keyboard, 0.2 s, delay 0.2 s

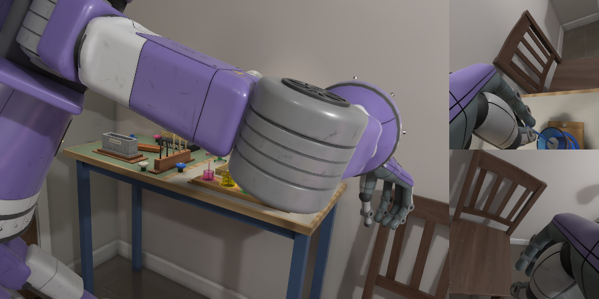R 300 282 593, 0 100 0, 91 0 42, 16, tips 15 32 124, 21 62 125, 4 62 125, -13 63 122. L 179 285 936, 1 100 -1, -100 1 -3, 1, tips 15 -38 124, 21 -52 125, 4 -55 125, -13 -48 122. Base. Camera 418, 2 27 96, 100 -7 0

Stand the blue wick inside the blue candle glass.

L> f11 x1
